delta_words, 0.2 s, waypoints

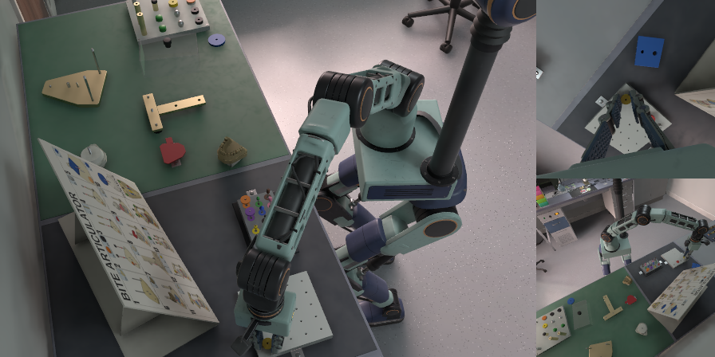R -16 1094 419, 0 100 0, -97 0 25, 20. Base. Camera 1138, -1 80 60, 100 1 0

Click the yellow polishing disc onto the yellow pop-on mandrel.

R up 14 close 8 B500500500
